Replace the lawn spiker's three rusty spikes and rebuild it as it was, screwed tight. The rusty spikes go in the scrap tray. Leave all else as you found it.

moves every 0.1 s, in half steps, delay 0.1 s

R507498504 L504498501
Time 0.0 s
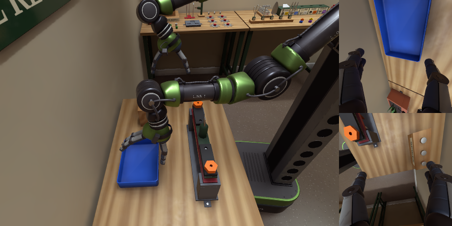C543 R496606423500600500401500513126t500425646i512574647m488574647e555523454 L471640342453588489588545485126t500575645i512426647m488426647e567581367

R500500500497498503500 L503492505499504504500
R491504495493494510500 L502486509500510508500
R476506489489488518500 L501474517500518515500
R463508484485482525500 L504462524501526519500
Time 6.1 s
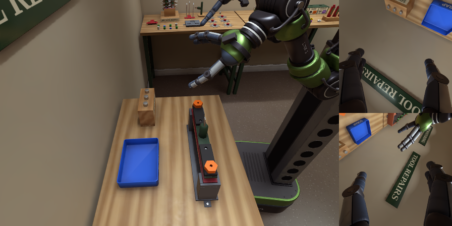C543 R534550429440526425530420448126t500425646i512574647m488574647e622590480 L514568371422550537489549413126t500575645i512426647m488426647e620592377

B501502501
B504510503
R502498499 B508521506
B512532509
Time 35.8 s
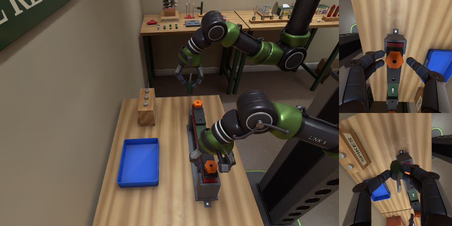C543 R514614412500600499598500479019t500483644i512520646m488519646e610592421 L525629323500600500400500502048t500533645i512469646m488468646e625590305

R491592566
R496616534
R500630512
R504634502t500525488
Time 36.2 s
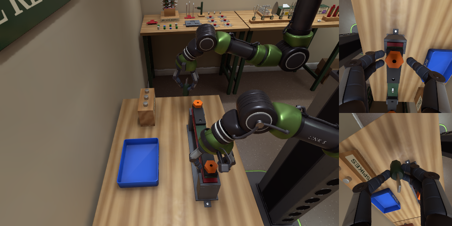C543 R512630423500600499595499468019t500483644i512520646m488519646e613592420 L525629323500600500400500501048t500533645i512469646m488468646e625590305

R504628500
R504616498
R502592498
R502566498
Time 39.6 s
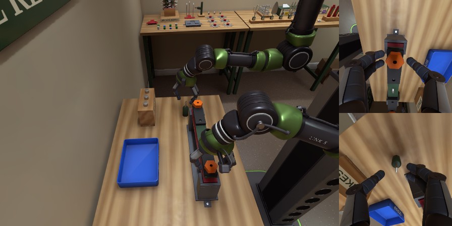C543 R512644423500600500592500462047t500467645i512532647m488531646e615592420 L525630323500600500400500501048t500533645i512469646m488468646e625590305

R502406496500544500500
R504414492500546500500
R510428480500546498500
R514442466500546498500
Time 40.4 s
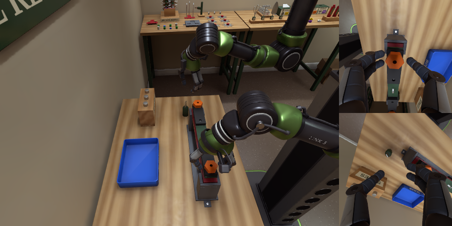C543 R516621413499600500559500419047t500467646i512532647m488531647e607593420 L525630323500600500400500501048t500533645i512469646m488468646e625590305

R535502420500538500500
R531510426498528500500
R527520442498520500500
R518530462498516500500
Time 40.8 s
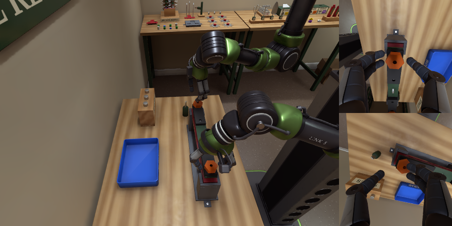C543 R522622400499600500540501408047t500467646i512532647m488531647e604593420 L525630323500600500400500501048t500533645i512469646m488468646e625590305

R510536480500516498500
R506536492500514498500 L502498502
R504528498500510498500
hold
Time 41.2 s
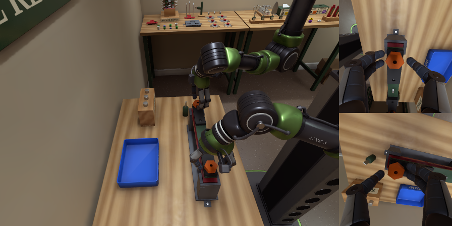C543 R523628396500600500532500405047t500467646i512532647m488531647e603593419 L525630323500600500400500501048t500533645i512469646m488468646e625590305

R502506500
hold
hold
hold
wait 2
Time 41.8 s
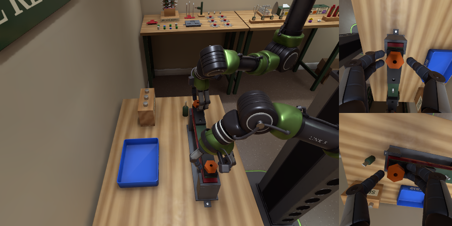C543 R523629396500600500530500405047t500467646i512532647m488531647e603593419 L525630323500600500400500501048t500533645i512469646m488468646e625590305

hold
hold
R502498500
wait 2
R500498500500502500500t500509500i500491500m500492500 Lt500492500i500508500m500508500
Rt500504499i500497499m500497499 L502500502500498500500t500497499i500502500m500502500
Rt500515496i500488497m500489498 Lt500486496i500510498m500510498
R502500500500498500500t500505500i500495500m500495500 Lt500496500i500504500m500504500
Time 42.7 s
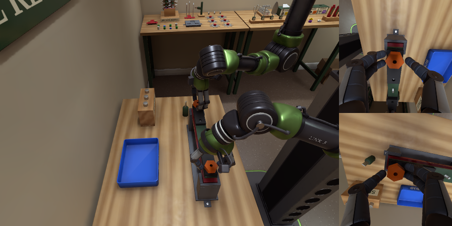C543 R523629396500600500530500405038t500472646i512527647m488527646e602593419 L525630323500600500400500501039t500529645i512473646m488472646e625590305

Rt500498501m500497501 Lt500501501i500503501
R502498498500492500500t500501500i500499500 L504498500500494500500t500504501i500497501m500502501
R502500500500460500500t500516495i500489497m500490497 L504498498500462500500t500499500i500500501m500500501
R502500500500424500500t500528488i500481493m500481493 L502498498500424500500t500484495i500511497m500510497
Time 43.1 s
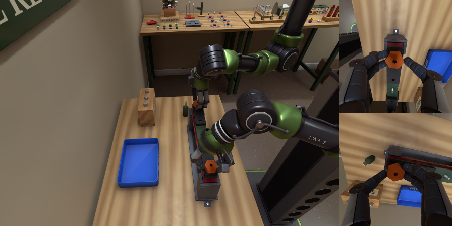C543 R523629396500600500531500405033t500474645i512524647m488523647e603593419 L525630323500600500400500500034t500527645i512475646m488476646e625590305

R502500500498396500500t500532484i500478491m500478491 L502498500500398500500t500472489i500521493m500519493
R502498498498386502500t500529486i500479492 L502498500498388500500t500469485i500524490m500524490
R502498498498384502500t500530486i500478492m500477491 L502496502498384502500t500471486i500521491m500523491
R502496498500384502500i500477492 L502496502498384502500t500471487i500522492m500524491
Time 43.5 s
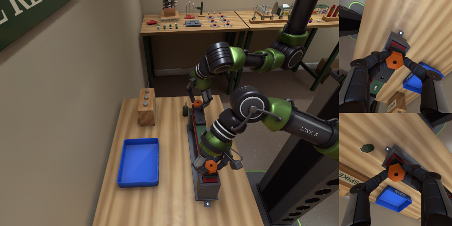C543 R523630396501600500575499434027t500477644i512522645m488521646e611592423 L525630323501600500413501450026t500522644i512479645m488478645e620591305

R502496498500384502500 L502496502500384502500
R502496498500390504500 L502496502500390500500
R502496498498422504500 L500496500498422500500
Rt500529487i500478492
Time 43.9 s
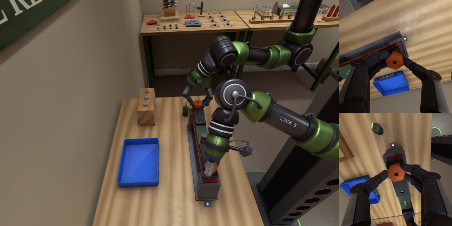C543 R523629396501600500600499496027t500478644i512521646m488521646e619591425 L525630323500600501465501406026t500522643i512480645m488478645e610592308

hold
Rt500528488i500479492m500478492 L502496500500496500500
Rt500523491i500483494m500482494
Rt500519493i500486495m500485495 L502496502500500500500
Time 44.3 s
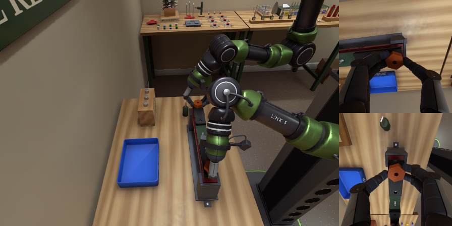C543 R523629396500600500599500514027t500478644i512522646m488521646e620591425 L525630323500600500482500402026t500522644i512480645m488478646e607593309

hold
Rm500485495
R502498498500498502500t500510497i500493498m500492498 Lt500485495i500511497m500512497
Rt500501500i500499500m500499500 L502496500500502500500t500499500i500500501m500500501
R502498500500498500500t500499500i500501500m500501500 Lt500501500i500499500m500499500
R502498500500500500500t500497500i500502500m500502500 L502498500500500500500t500502500i500498500m500497500
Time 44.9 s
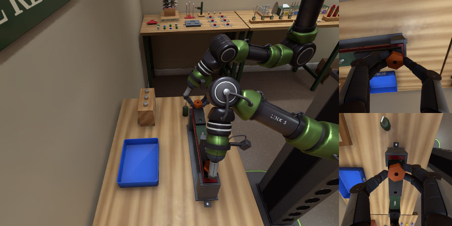C543 R523629396500600500599500514028t500477644i512523646m488522646e620591425 L525630323500600500482500402027t500523644i512479646m488478646e606593309

R502500510500506500500t500497500i500503500m500503500 L512500496500512500500t500503499i500497499m500496499
R502500530500512500500t500492500i500508500m500509500 L530498488500536500500t500508500i500490500m500491500
R509498546500518500500t500484500i500517500m500520499 L548498485500558500500t500517501i500481500m500483500
R521498550500522500500t500477500i500523500m500526499 L554498483500570502500t500524502i500475501m500477501
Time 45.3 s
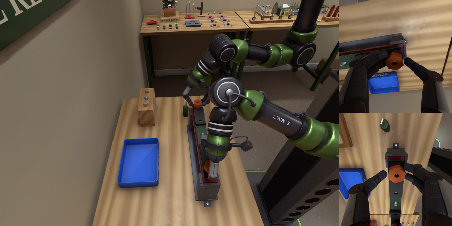C543 R522629398500600500599500512038t500472645i512527646m488527647e621591425 L526630322500600500474501403037t500528644i512475646m488473646e609592308

R534498540500524500500t500476501i500524500m500524500 L550498487500572502500t500524501i500475500m500476500
R542498526502524500500m500515500 L540498490500572502500
R544498510502524500500 L530500492500572500500
R544500496502524500500m500502500 L522500494500574500500
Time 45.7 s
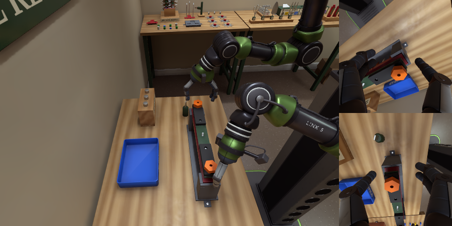C543 R527629405500600499600500498090t500446646i512553647m488554647e627590426 L535629320500600500436500423090t500555646i512447647m488447647e624590302

R542498484500522500500 L518500494500574500500i500499500
R542500478500522500500 L518498494500574502500
R534498480500518500500 L516498492500560502500
R522498488500512500500
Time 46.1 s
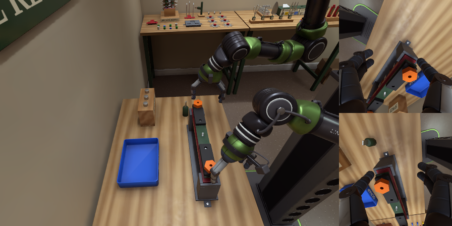C543 R534629403500600500599500484095t500443646i512555646m488556647e632588430 L538629319501600500409501458096t500557646i512444646m488444646e635587300

hold
R502500498
hold
L500500500500500500500
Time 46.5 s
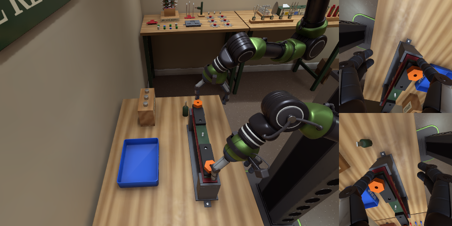C543 R537629402500600500598500479095t500443646i512555646m488556647e632588432 L540629318500600500404500473096t500557646i512444646m488444646e639586300

hold
hold
R502500494 L502500508
R500500486 L504500516500502500500
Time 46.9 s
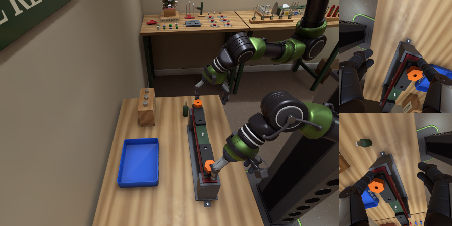C543 R537629401500600500598500479095t500443646i512555646m488556647e632588432 L540629318500600500404500473096t500557646i512444646m488444646e639586300

R488500476 L516498524
R472500470 L530498530
R468500462 L532498536
R477498452500500500500 L526500544t500499500
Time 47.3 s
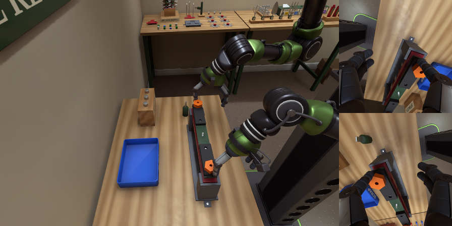C543 R535629399500600500598500478096t500443646i512555646m488556647e629589432 L542629322500600499404500474097t500558645i512444646m488444646e639586297

R495498446t500503500 L507500552
R511498448t500505500 L489500554
R528500460t500507501 L471498544
R542500474t500508501 L460498532t500504499
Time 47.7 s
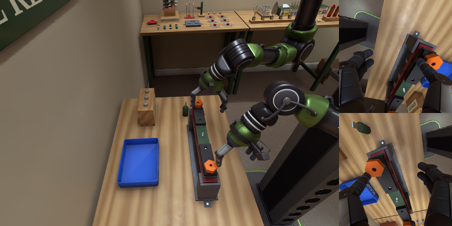C543 R533629390500600500598500478100t500438645i512555646m488556647e622590431 L544629329500600499404500473093t500554646i512444646m488444646e636586292

R550500493t500508501 L454498511
R550500511 L454498491t500507499
R542500530t500505501 L462498472t500508499
R530498544 L472498456500498500500t500509499
